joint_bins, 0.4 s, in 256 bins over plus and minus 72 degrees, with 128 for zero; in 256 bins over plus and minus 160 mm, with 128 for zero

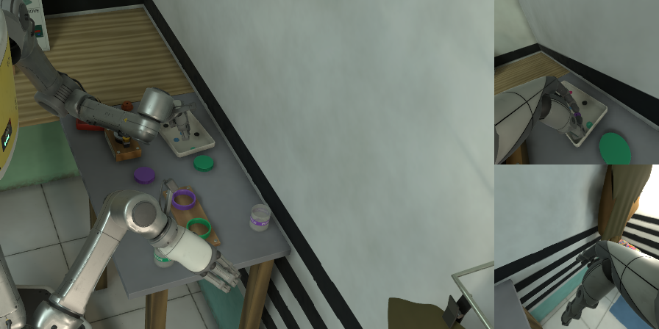R joints 17 37 -26 136 9 -97 94, 570 -241 1014, 32 38 -87, 77 -64 0, 104, tips 9 -10 133, 25 112 135, 7 113 135, -11 113 131. L joints 9 28 -30 116 -15 -113 126, 526 351 866, 39 0 -92, 3 -100 1, 1, tips 18 -38 123, 19 -63 124, 7 -48 70, -11 -45 61. Torso joints 787. Camera 455 -1177 2162, 12 73 -67, 99 -6 12

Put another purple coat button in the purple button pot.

128 128 128 128 128 128 128 255 128 128 128 128 128 128 128 128 128 128 128 128 140 120 117 117 126 135 127 0 128 128 128 128 128 128 128 128 128 128 128 128 128
